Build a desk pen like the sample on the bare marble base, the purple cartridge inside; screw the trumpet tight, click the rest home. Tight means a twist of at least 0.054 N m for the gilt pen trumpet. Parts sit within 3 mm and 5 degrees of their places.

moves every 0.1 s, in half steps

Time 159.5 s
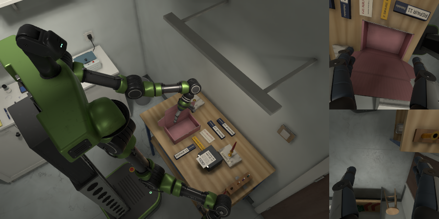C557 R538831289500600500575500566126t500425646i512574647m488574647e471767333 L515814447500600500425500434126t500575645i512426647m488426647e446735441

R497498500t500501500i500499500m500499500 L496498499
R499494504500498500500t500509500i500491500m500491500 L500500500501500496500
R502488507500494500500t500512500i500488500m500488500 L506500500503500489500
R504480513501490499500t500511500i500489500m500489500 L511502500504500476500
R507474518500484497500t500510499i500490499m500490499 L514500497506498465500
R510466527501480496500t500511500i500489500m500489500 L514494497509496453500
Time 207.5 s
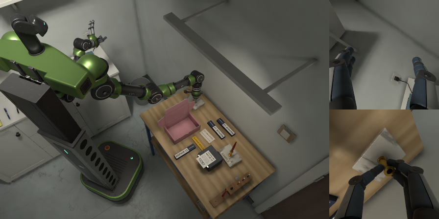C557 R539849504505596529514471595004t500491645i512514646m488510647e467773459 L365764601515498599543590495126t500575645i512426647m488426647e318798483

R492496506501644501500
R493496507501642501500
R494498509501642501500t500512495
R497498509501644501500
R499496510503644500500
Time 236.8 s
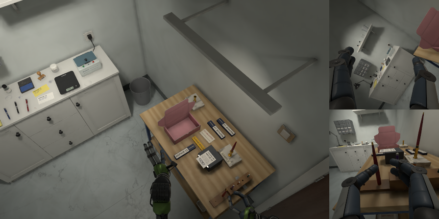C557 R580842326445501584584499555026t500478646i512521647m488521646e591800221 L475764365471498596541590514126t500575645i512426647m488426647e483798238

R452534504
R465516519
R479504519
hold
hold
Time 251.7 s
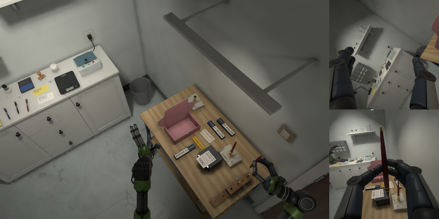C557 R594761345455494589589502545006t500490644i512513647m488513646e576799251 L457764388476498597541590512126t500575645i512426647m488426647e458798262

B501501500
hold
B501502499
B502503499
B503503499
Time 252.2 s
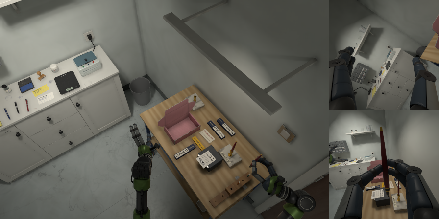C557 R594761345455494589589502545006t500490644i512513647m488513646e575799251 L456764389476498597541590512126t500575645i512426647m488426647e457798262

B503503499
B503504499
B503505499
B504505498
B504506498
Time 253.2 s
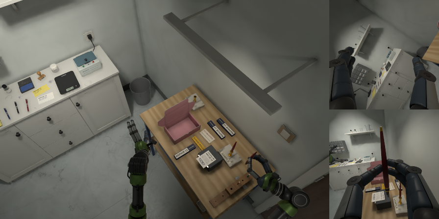C557 R589761349456494590590502544006t500490644i512513647m488513646e570799255 L452764395477498597541590511126t500575645i512426647m488426647e452798268

B506508498
B506508498
B506509498
B507508497
B507509497
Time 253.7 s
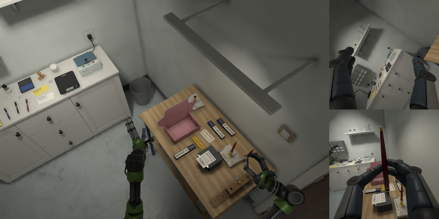C557 R586761352457494590590502543006t500490644i512513647m488513646e566799258 L449764399478498598542590511126t500575645i512426647m488426647e448798272

B507509497
B507509498
B507508498
B507509498
B506509497
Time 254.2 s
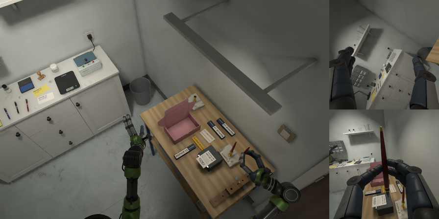C557 R582761355458494591591502542006t500490644i512513647m488513646e562799261 L446764403479498598542590511126t500575645i512426647m488426647e444798276

B506509497
B506508498
B507508498
B507508498
B506508498
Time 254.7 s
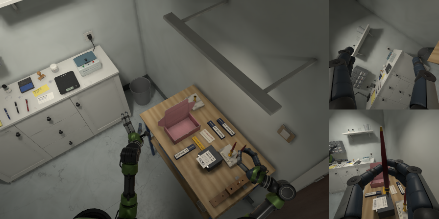C557 R579761358459494591591502541006t500490644i512513647m488513646e558799264 L443764407480498598542590510126t500575645i512426647m488426647e440798280

B505507498
B505506498
B505506498
B505506498
B504506498
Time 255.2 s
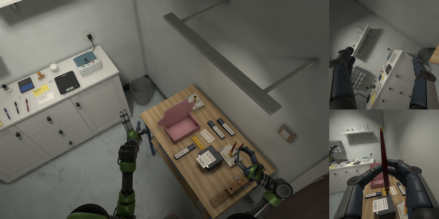C557 R577761360459494591591502541006t500490644i512513647m488513646e554799267 L442764410481498598542590510126t500575645i512426647m488426647e437798283

B504505499
B504505499
B503504499
B503504499
hold
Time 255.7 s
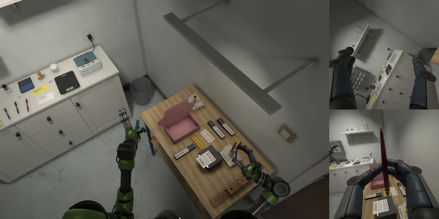C557 R575761362460494591591502540006t500490644i512513647m488513646e552799268 L440764412481498598542590510126t500575645i512426647m488426647e435798286

B502502499
hold
B501501499
hold
hold
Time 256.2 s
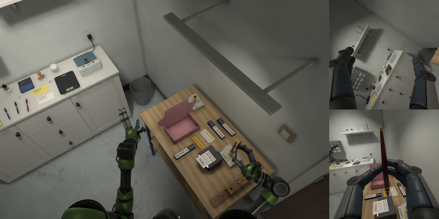C557 R575761362460494591592502540006t500490644i512513647m488513646e552799269 L440764413481498598542590510126t500575645i512426647m488426647e434798286

B501501500
hold
B502503500
B502503499
B502504499
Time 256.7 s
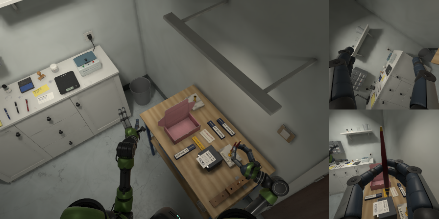C557 R574761363460494591592502540006t500490644i512513647m488513646e551799270 L439764414481498598542590510126t500575645i512426647m488426647e434798287

B503504499
B504505499
B504505498
B504505498
B504505498
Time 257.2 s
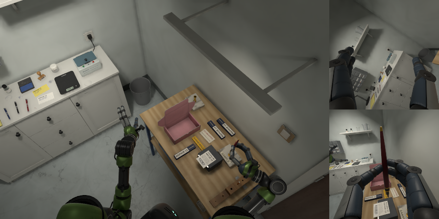C557 R572761365461494592592502540006t500490644i512513647m488513646e549799271 L438764416482498598542590510126t500575645i512426647m488426647e432798290

B505506499
B505507498
B506508498
B506508498
B506508498
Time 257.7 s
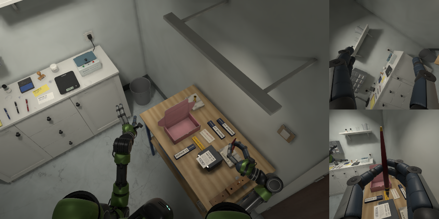C557 R569761367461494592592502539006t500490644i512513647m488513646e545799274 L435764420483498598542590509126t500575645i512426647m488426647e428798293

B506508498
B506508497
B507508497
B507508497
B507509498
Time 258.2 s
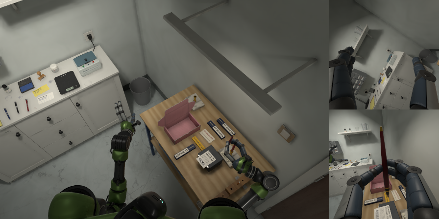C557 R567761370462494592592502538006t500490644i512513647m488513646e542799277 L433764424483498599542590509126t500575645i512426647m488426647e425798297

B507509498
B507509498
B507509497
B506509497
B506508498
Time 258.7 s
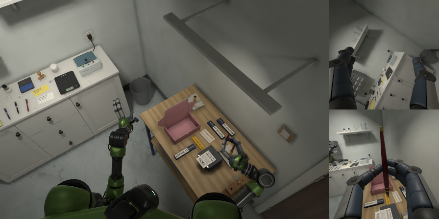C557 R563761373463494593593502537006t500490644i512513647m488513646e537799281 L430764428484498599542590509126t500575645i512426647m488426647e421798302

B507508498
B507508498
B506508497
B506508498
B506508498
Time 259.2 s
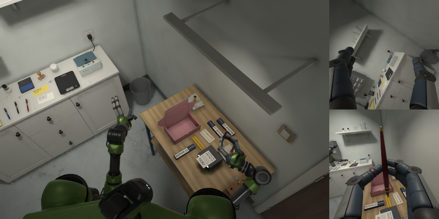C557 R560761377464494593593502537006t500490644i512513647m488513646e534799284 L427764433485498599542590508126t500575645i512426647m488426647e417798306

B506507498
B505507498
B505506498
B504506498
B504505498
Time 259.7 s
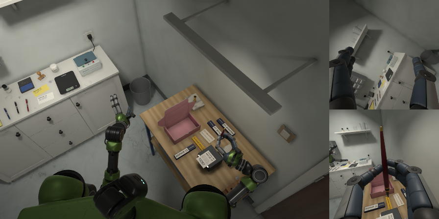C557 R558761379464494593593502536006t500490644i512513647m488513646e531799286 L425764436486498599542590508126t500575645i512426647m488426647e414798309

B504505499
B504504499
B503504499
B502504499
B502503499
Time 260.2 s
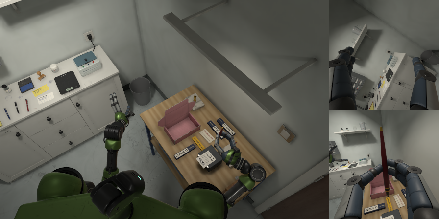C557 R556761380465494593593502535006t500490644i512513647m488513646e529799288 L424764438486498599542590508126t500575645i512426647m488426647e412798312

B502502499
hold
hold
hold
B500501500
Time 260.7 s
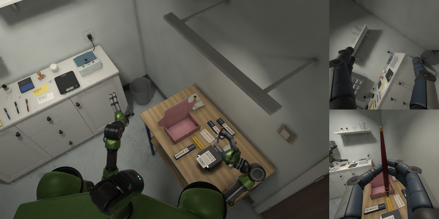C557 R556761381465494593594502535006t500490644i512513647m488513646e528799289 L424764439486498599542590508126t500575645i512426647m488426647e412798312

B501501500
B502502500
B502502499
B502503499
B503504499
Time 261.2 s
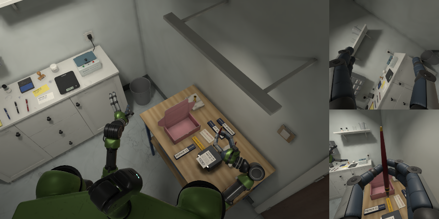C557 R555761382465494594594502535006t500490644i512513647m488513646e527799289 L423764440487498599542590508126t500575645i512426647m488426647e411798313

B503504499
B503505499
B504505499
B505506498
B505506498
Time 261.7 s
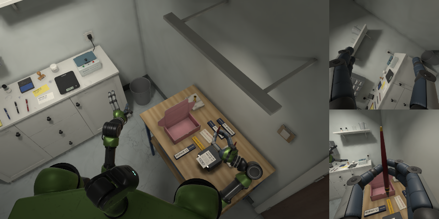C557 R554761383466494594594502535006t500490644i512513647m488513646e525799291 L422764442487498599542590507126t500575645i512426647m488426647e409798316

B505506498
B505507498
B505507498
B506508498
B506508498
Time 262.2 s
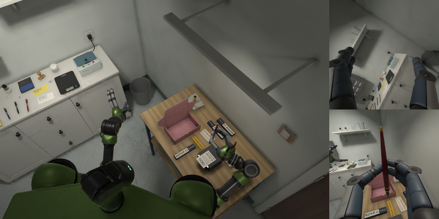C557 R551761386466494594594502534006t500490644i512513647m488513646e522799294 L420764445488498599542590507126t500575645i512426647m488426647e406798319

B507508498
B507508498
B507509497
B506509497
B506509497
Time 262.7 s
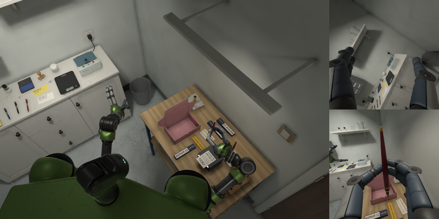C557 R548761389467494594594502533006t500490644i512513647m488513646e518799298 L417764450489498599543590507126t500575645i512426647m488426647e402798324

B507509498
B507509498
B507508498
B507508497
B507509497
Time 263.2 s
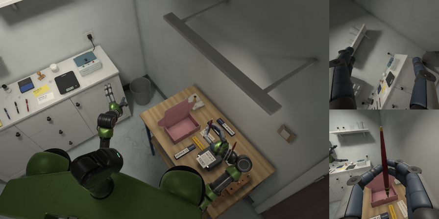C557 R545761392468494595595502532006t500490644i512513647m488513646e514799301 L415764455490498599543590506126t500575645i512426647m488426647e399798329

B506509497
B506508498
B506508498
B506508498
B506507498
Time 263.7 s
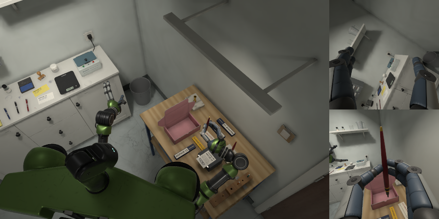C557 R542761396469494595595502531006t500490644i512513647m488513646e510799305 L412764459491498600543590506126t500575645i512426647m488426647e395798333

B506506498
B505506498
B505506498
B504506499
B504506499
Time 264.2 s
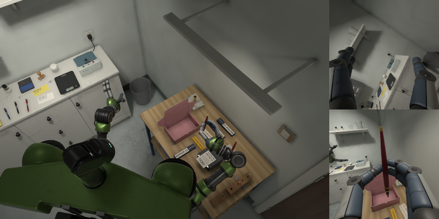C557 R540761398469494595595502531006t500490644i512513647m488513646e508799308 L411764462491498600543590506126t500575645i512426647m488426647e393798337

B503505499
B503504498
B503503499
B503503499
B502502499
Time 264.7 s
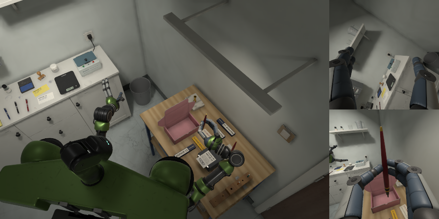C557 R539761400470494595595502530006t500490644i512513647m488513646e506799309 L410764464492498600543590505126t500575645i512426647m488426647e391798339

B501502499
hold
hold
B500500500
B501501500
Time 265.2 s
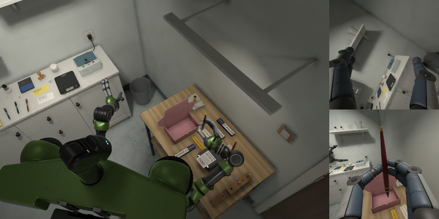C557 R538761400470494595595502530006t500490644i512513647m488513646e506799309 L409764465492498600543590505126t500575645i512426647m488426647e391798339

hold
B502502500
B502503499
B503504499
B503504499
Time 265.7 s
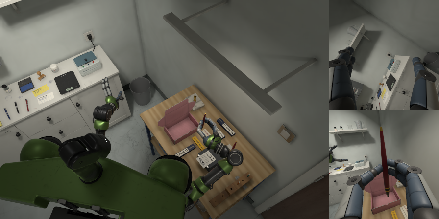C557 R538761401470494595595502530006t500490644i512513647m488513646e505799311 L409764466492498600543590505126t500575645i512426647m488426647e390798341

B503504499
B503505498
B504505498
B505506498
B505506499
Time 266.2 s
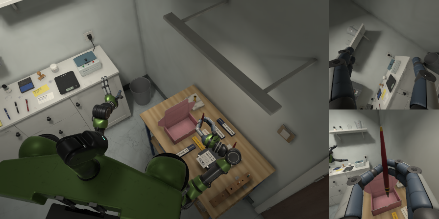C557 R536761402471494595596502530006t500490644i512513647m488513646e502799313 L408764468493498600543590505126t500575645i512426647m488426647e388798343

B505507498
B506507498
B506507498
B506507498
B506508498
